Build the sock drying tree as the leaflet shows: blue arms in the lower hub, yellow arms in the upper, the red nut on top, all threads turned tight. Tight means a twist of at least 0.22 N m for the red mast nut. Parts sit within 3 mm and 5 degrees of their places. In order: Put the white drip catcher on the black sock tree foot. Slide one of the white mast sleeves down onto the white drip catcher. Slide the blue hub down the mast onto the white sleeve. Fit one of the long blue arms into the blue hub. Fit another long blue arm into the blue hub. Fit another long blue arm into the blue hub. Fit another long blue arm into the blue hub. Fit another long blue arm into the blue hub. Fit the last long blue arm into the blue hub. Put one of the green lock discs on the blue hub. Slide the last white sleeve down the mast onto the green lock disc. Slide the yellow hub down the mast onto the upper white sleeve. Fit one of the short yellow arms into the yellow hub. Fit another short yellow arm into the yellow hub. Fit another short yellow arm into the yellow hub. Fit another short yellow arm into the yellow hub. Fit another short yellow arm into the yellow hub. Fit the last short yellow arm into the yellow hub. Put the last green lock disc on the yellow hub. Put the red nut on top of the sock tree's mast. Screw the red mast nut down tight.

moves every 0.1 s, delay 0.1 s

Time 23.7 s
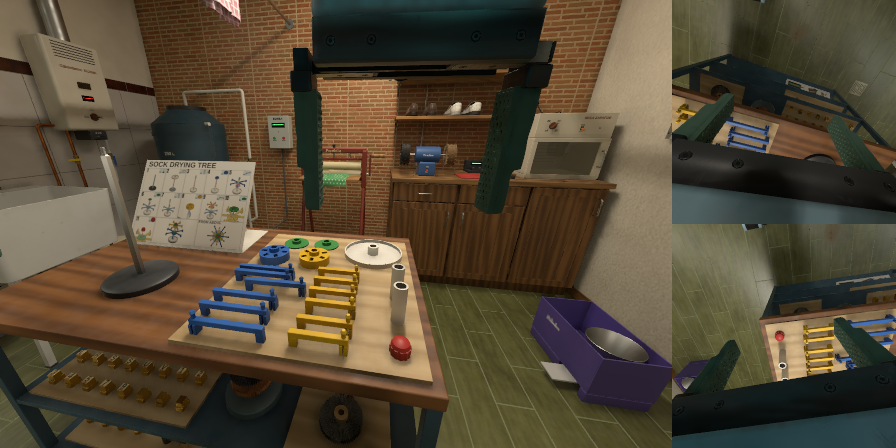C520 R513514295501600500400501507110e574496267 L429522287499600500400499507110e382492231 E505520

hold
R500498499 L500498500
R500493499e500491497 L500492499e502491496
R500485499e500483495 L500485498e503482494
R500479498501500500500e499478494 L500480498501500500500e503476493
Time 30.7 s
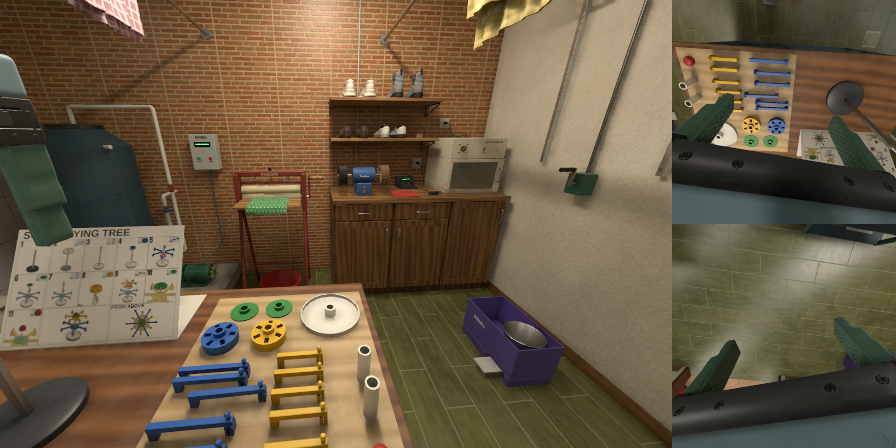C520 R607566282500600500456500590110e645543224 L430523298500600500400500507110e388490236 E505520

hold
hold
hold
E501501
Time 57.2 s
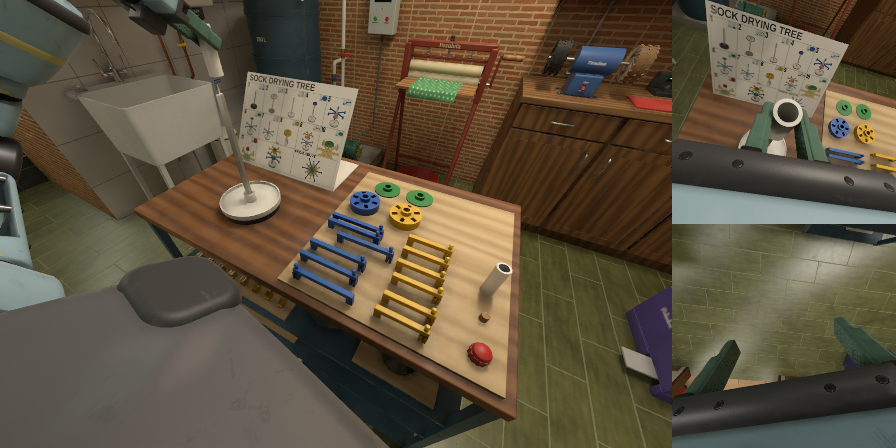C544 R619557215500600500514500599110e618535146 L438522395533564569590500457026e383541316 E539544

hold
hold
L500508499
L500515498499499499500
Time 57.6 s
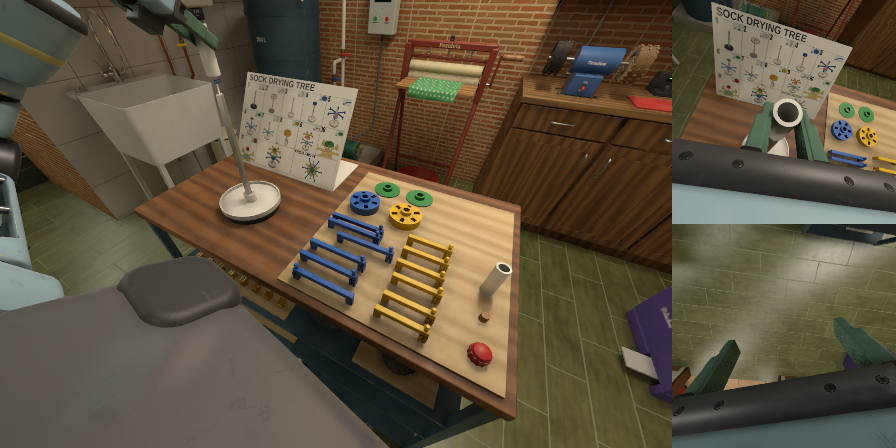C544 R619557215500600500514500599110e617535146 L438523395532564569590501457026e382541315 E539544

L500517498
L500517499
L500518500
L500520500
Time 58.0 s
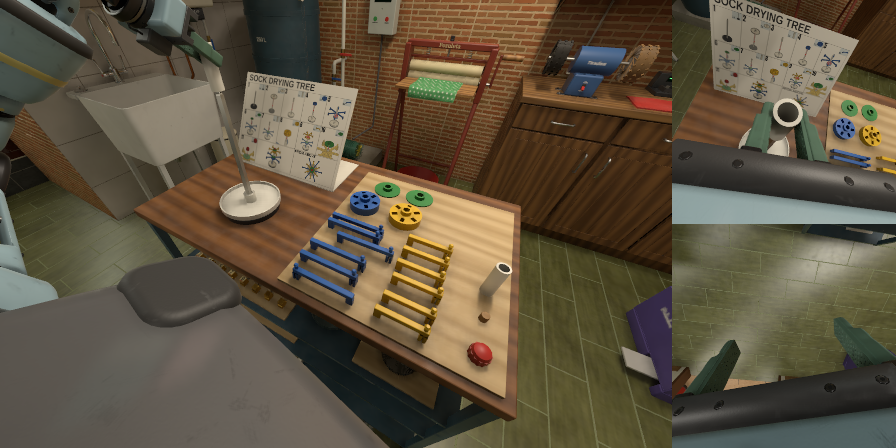C544 R619557215500600500514500599110e617535146 L438530394532565569591499458026e380543312 E539544

L500529500e490509488
Re499497498 L500539500e487511485
L500545500e487510483
L500546500e487507483
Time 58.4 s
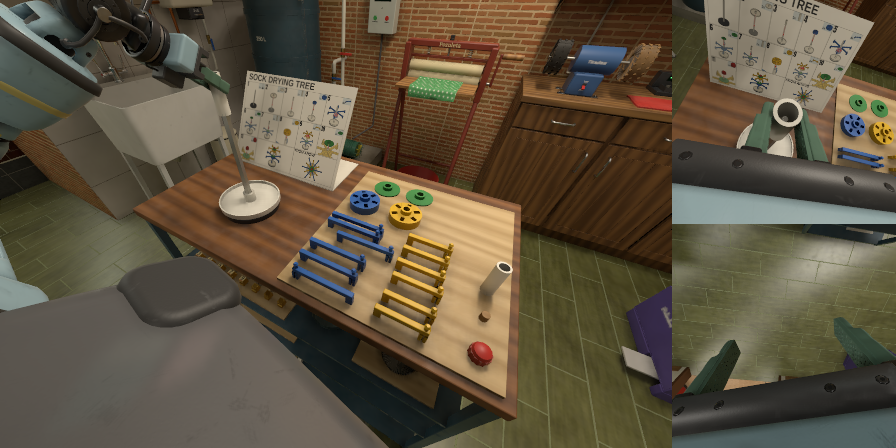C544 R619557215500600500514500599110e617534145 L438546394532564570591499458026e374547305 E539544

L500551500e489507484
L500548501e491505486
L500548501e493505489
L499547501e494504492
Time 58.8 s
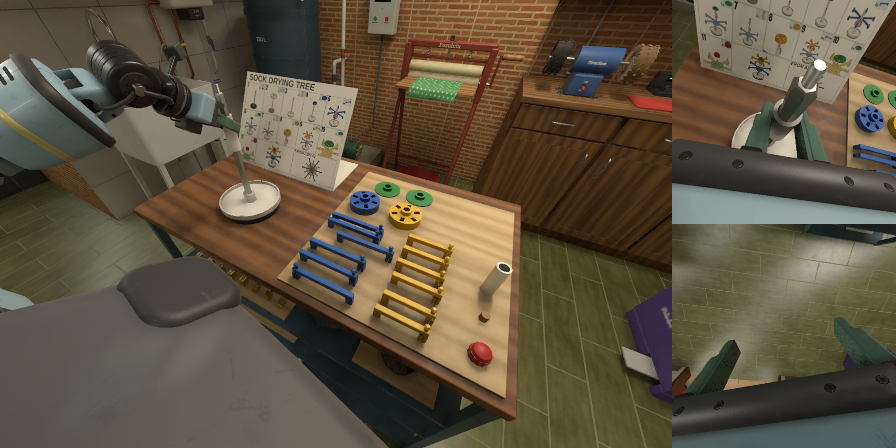C544 R619556215500600500514500599110e617534145 L438566394532564569591500458026e370549299 E539544

Re500499500 L499548501e496503493
L499547501e497500496
Re500499500 L499544501e499501499
L499538501
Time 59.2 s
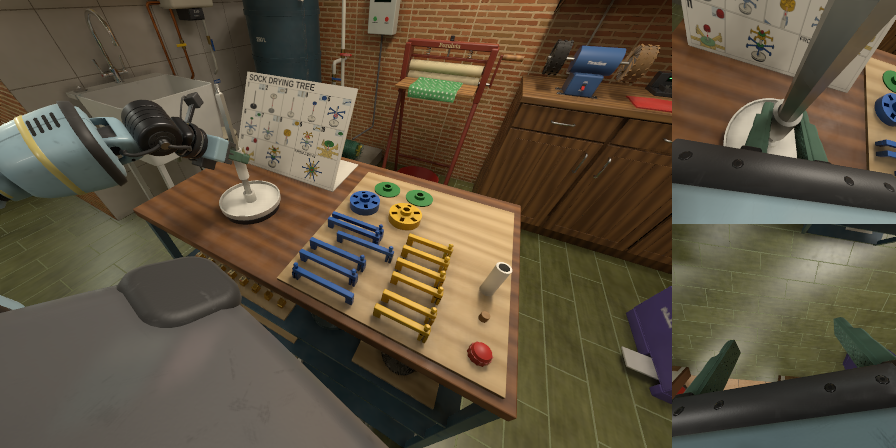C544 R619557215500600500514500599110e617534146 L438584394533564569591500458025e369550297 E539544

L500526501
L499517501
L499508501
hold
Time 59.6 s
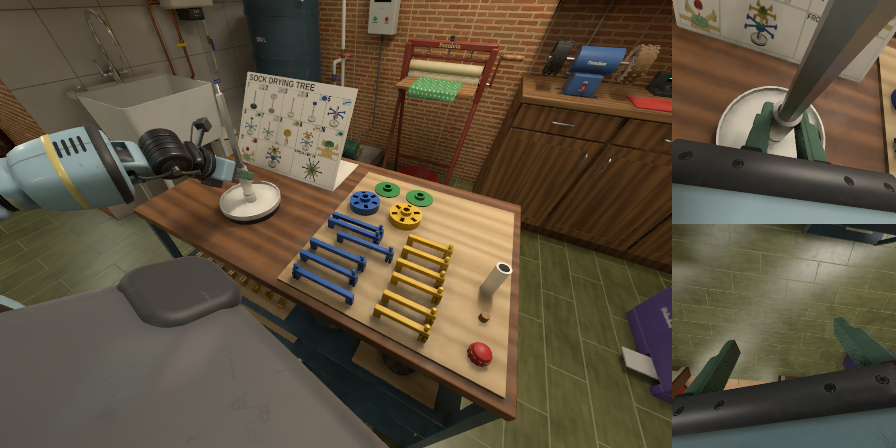C544 R619557215500600500514500599110e617534145 L438595394533564569590500457026e370550298 E539544

hold
L499501501500500500518
hold
hold
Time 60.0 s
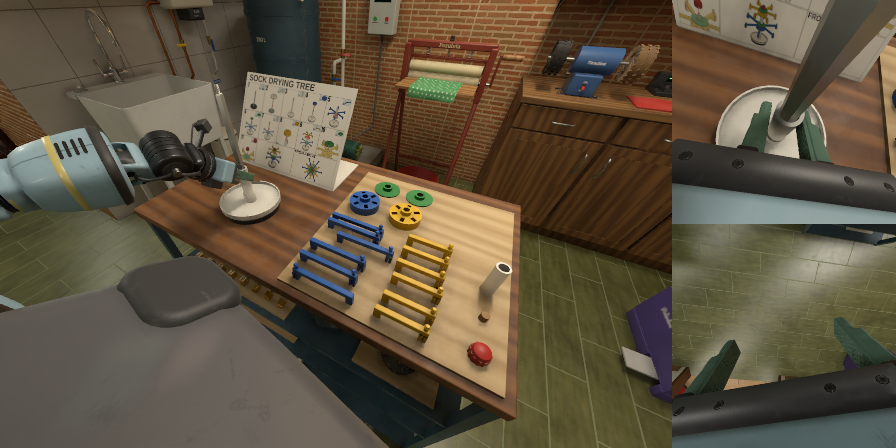C544 R619557215500600500514500599110e617534145 L437595394533564569591500457043e370550298 E539544

hold
L498496494
L493491484
L491487473
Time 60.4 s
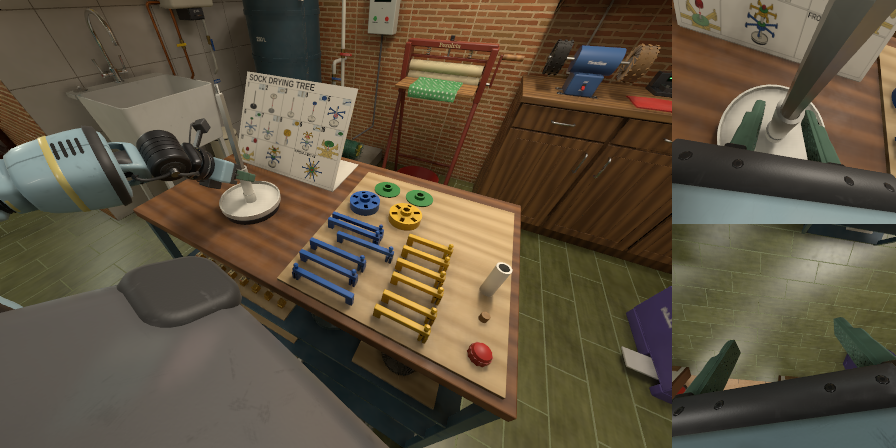C544 R619557215500600500514500599110e617534145 L437594392533564569591500458043e369550297 E539544

L493482465e487504470
L509485468500501500500e493505483
L534494482e504501512
L552503495499501501500e516497537
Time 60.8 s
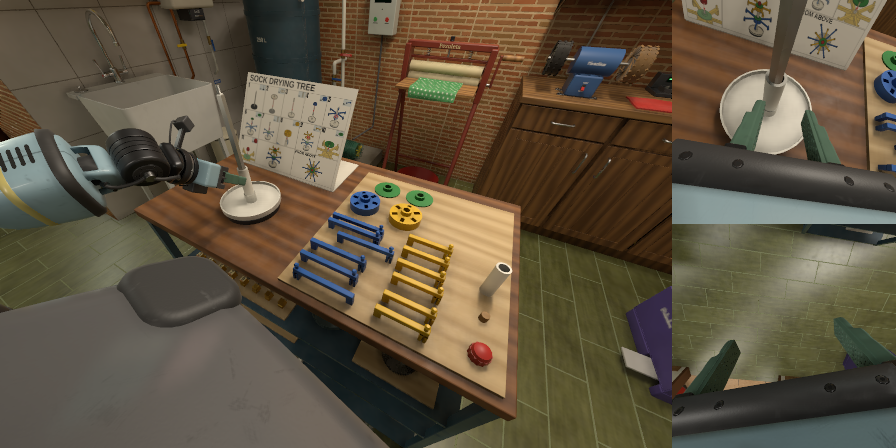C544 R619557215500600500514500599110e617534146 L438588379533564569590500457043e365551287 E539544

L558505500499502501500
L557503502500502500512
L556503504
L555504506500501500500
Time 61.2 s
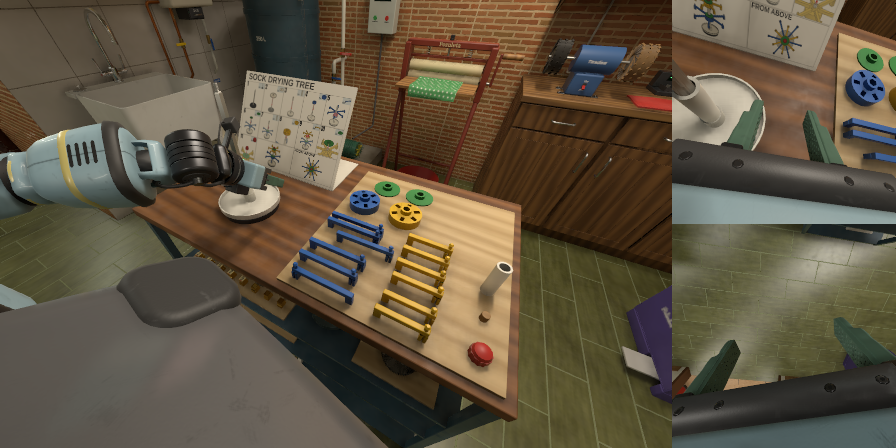C544 R619556215500600500514500599110e617534145 L462589380534564568589500455054e373549304 E539544

L555504509e541492544
L554503511500501500500e544491540
L554502513e547492536
L553504514500501500500e550494532
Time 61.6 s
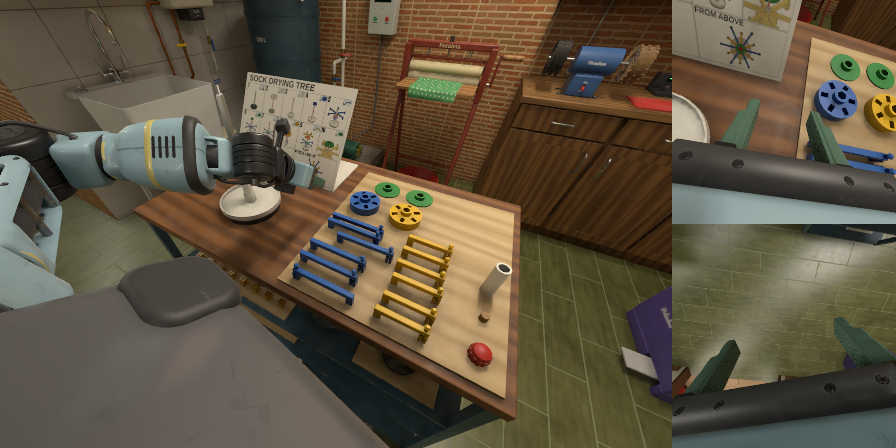C544 R619557215500600500514500599110e617535145 L489592385535565568589500454055e396546327 E539544

L553503516500502500500e549494527
L552506514
L551511509
L544513504501501500500
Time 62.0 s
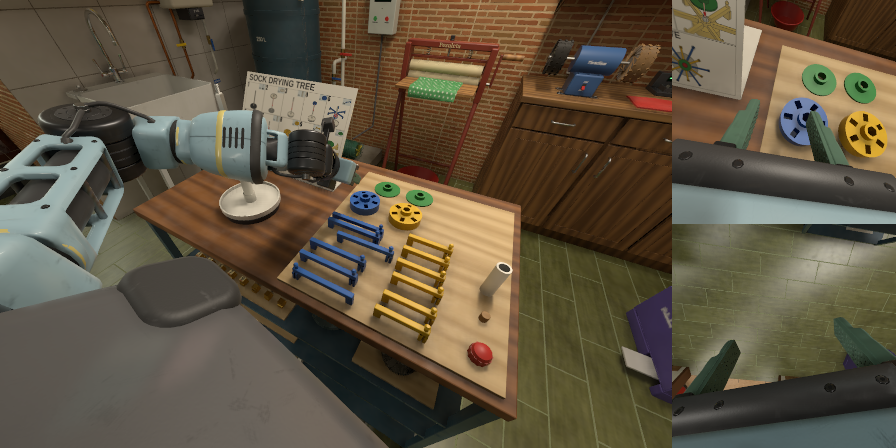C544 R619557215500600500514500599110e617534145 L509594391536565567588500453055e412544336 E539544

L531512501
L518507500
hold
L501500500
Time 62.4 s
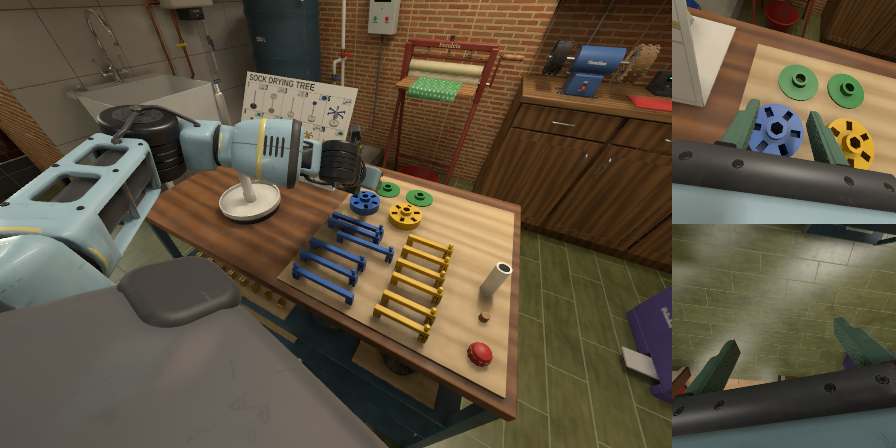C544 R619557215500600500514500599110e617534145 L521598392537564567588500452055e426546340 E539544

hold
hold
L499512500
L498524500e501507500
L498527500499500500500
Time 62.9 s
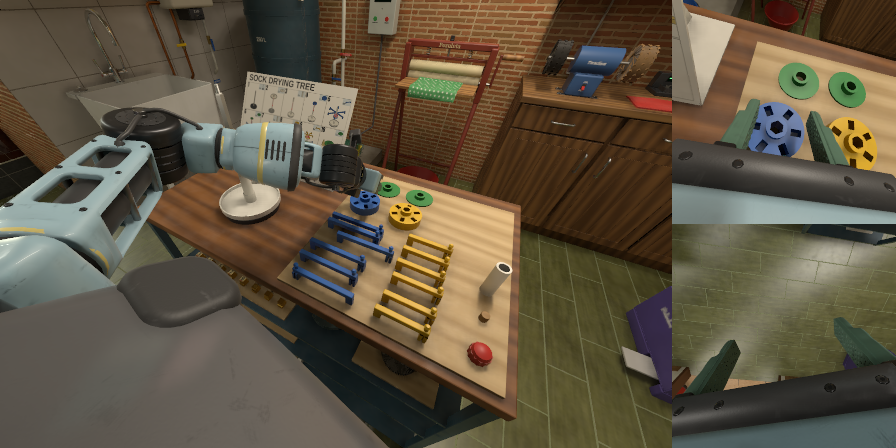C544 R619557215500600500514500599110e617534145 L520603392537564567588500452055e427548341 E539544

L499522500
L499514499
L500504499
hold
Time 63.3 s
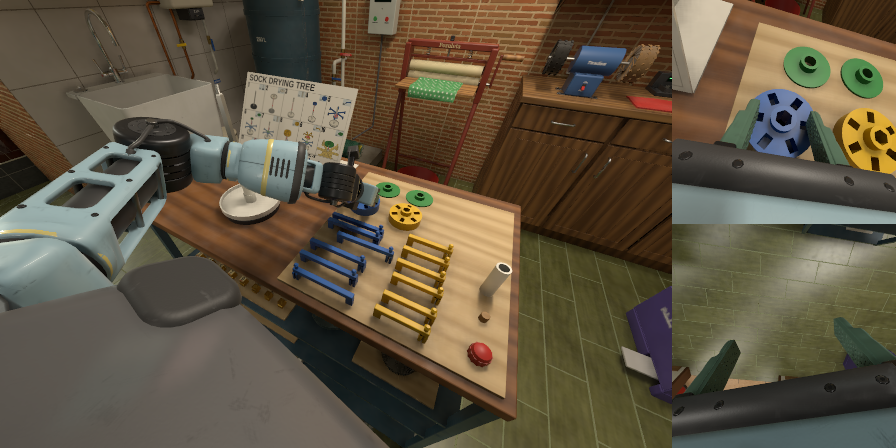C544 R619557215500600500514500599110e617535145 L520609392537565567588500452055e428551340 E539544

L500500500500500500460
L500500500500500500460
L500500500500500500460
L500500500500500500462
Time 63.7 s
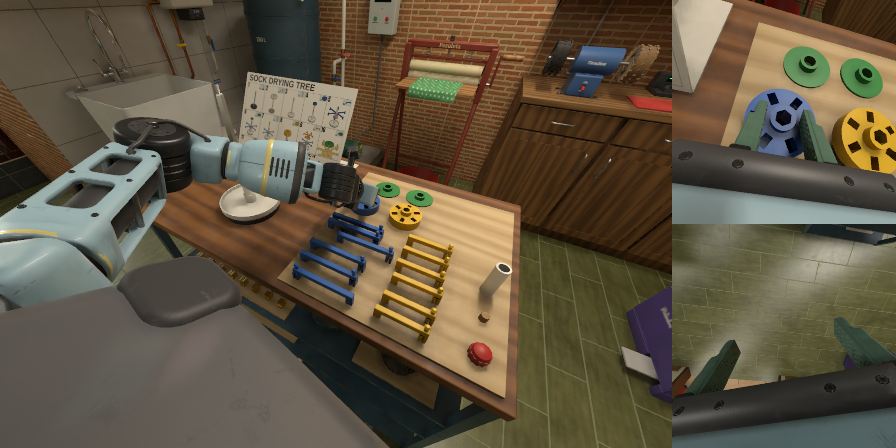C544 R619557215500600500514500599110e617535145 L520609392537565567588500452025e428551340 E539544

hold
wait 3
L500488500
L499474500
L496460500e489482498
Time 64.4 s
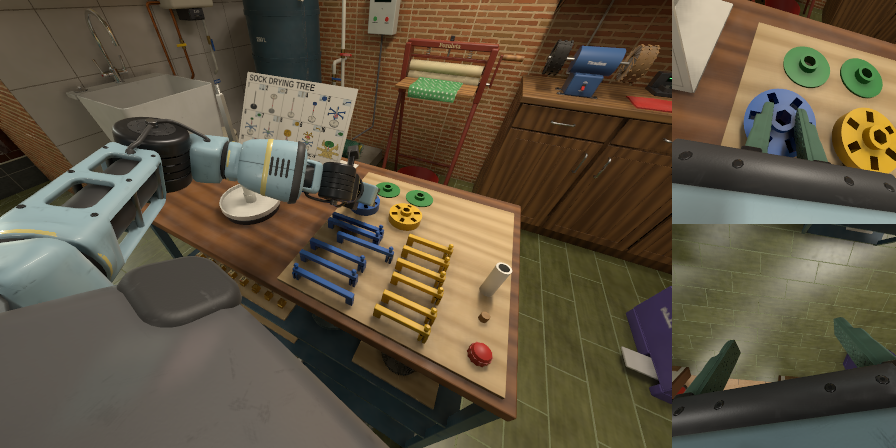C544 R619557215500600500514500599110e617534145 L520608392537565567588500452025e427550340 E539544

L490454500e486480497
L481452501e477480494
L473456501e470483491
L468457502
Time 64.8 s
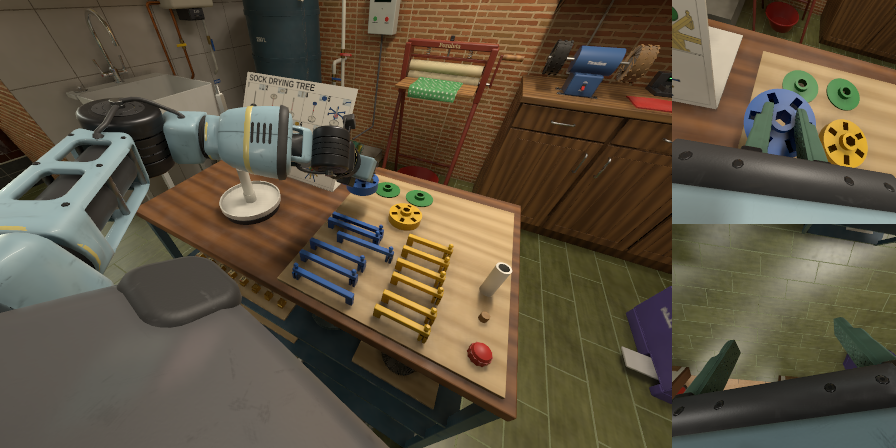C544 R619557215500600500514500599110e617534145 L514587392537565567588500452025e417541338 E539544

L464461502
L463463501500500500500
L464461501
L464462502
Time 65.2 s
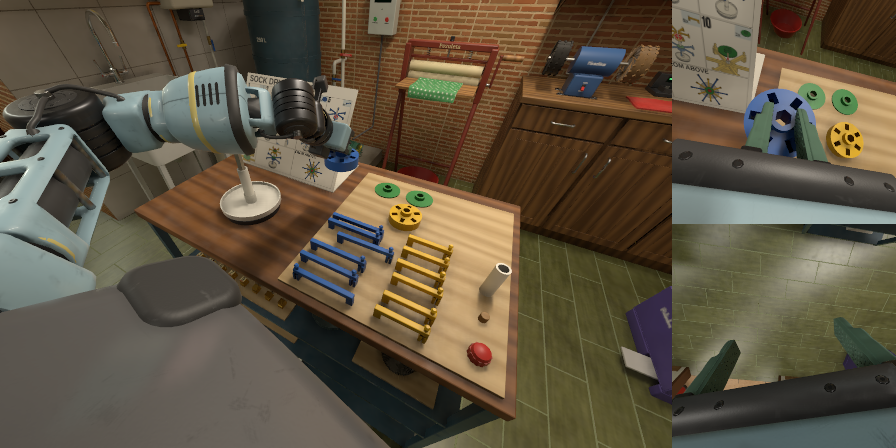C544 R619558215500600500514500599110e617535145 L499570392537565567588500452025e404539332 E539544

L463462502
L463461502
L463461502
L463462502
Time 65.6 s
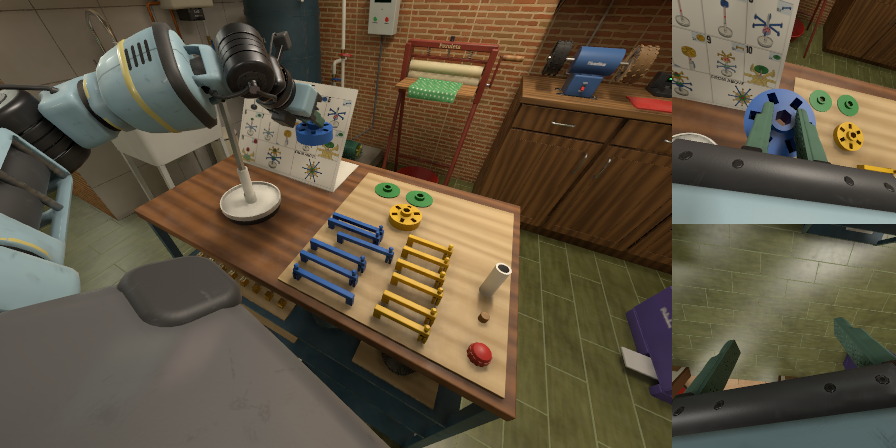C544 R619558215500600500514500599110e617535145 L485556392537565567588500452025e396538327 E539544

L463462501
L463462501501500500500
L462463502
L459468502
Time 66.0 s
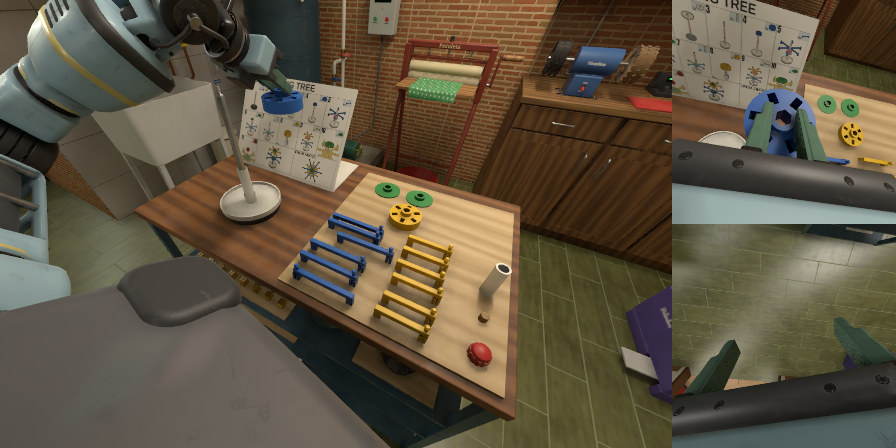C544 R619558215500600500514500599110e617535145 L469539393537564567588500452025e389539321 E539544

L455473502
L452481502
L453489502500500500500
L462496502
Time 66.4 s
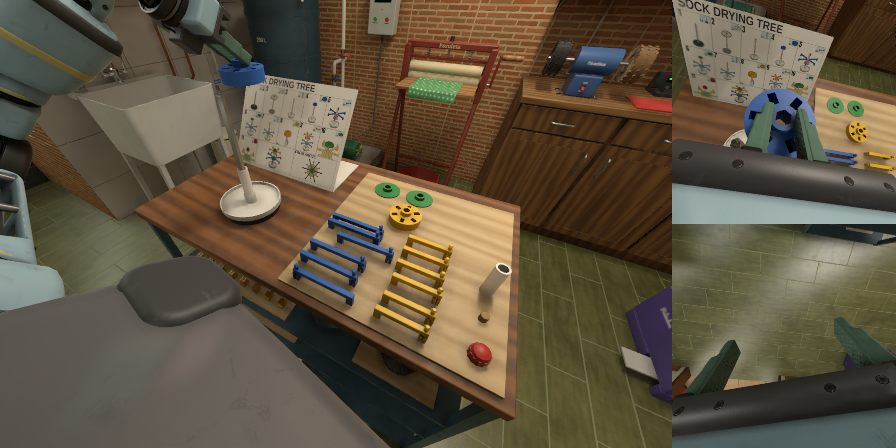C544 R619558215500600500514500599110e617535145 L450528393537564567588500452025e384540317 E539544

L474499501
L487501501
L496500500
L500500500
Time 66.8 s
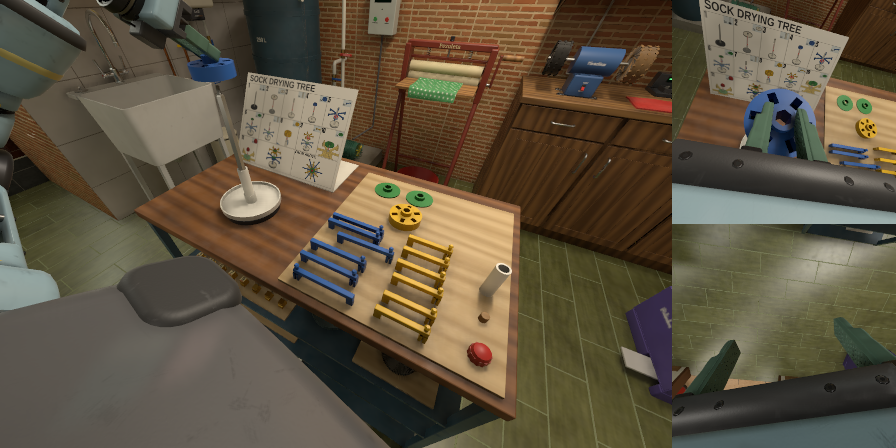C544 R619558215500600500514500599110e617535145 L438527394537564567587500452025e380543313 E539544

hold
L500501500
L500507499
L500514498
L500517498
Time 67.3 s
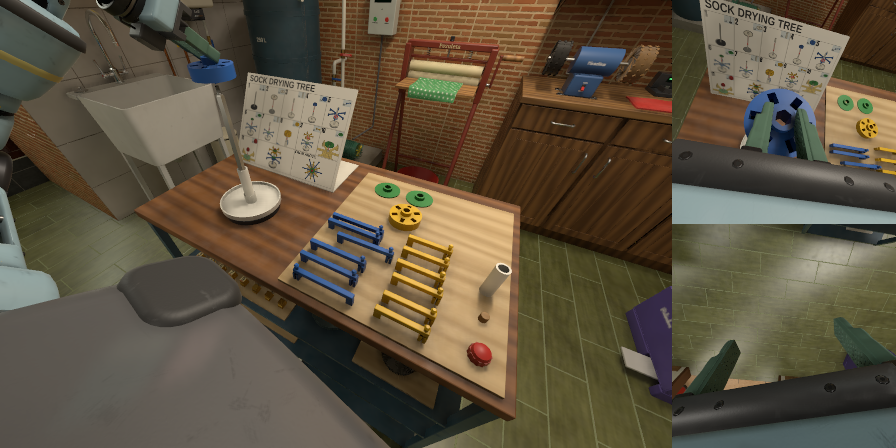C544 R619558215500600500514500599110e617535145 L437529393537565567588500452025e379544312 E539544

L500517499
L500518500
L500521500
L500530500
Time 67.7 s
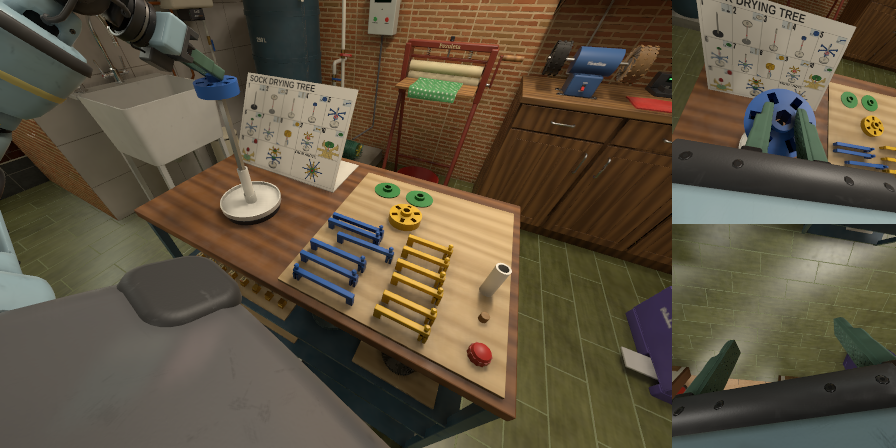C544 R619558215500600500514500599110e617535145 L437537393537564567588500452025e376547308 E539544

L500539500e490513484
L500545500500500499500e489513483
L500547500e490512483
L500548501
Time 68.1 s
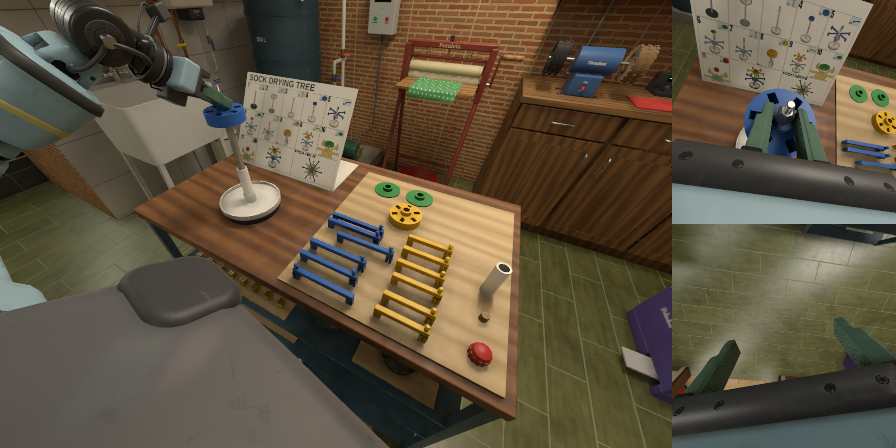C544 R619557215500600500514500599110e617535145 L437551393537564567588500452025e373550303 E539544

L500547501
L500544501
L500537501
L500526501
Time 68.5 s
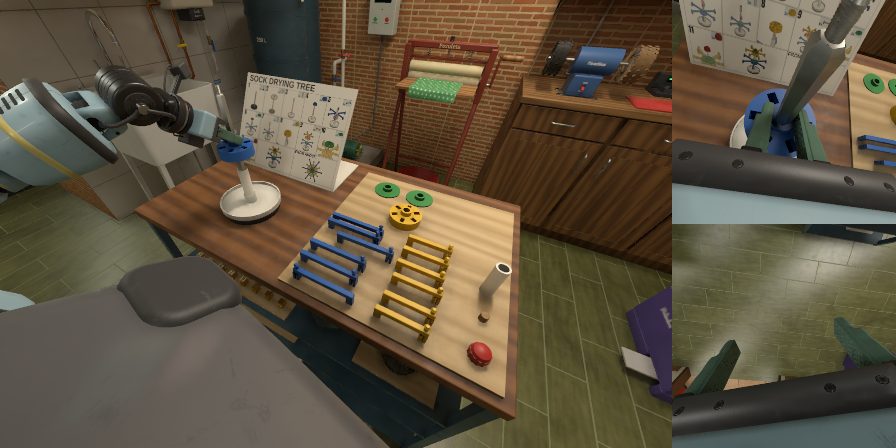C544 R619557215500600500514500599110e617535145 L437573393537564567588499452025e369553297 E539544

L500517500e499505497
L500508500e499504498
L500502501
hold
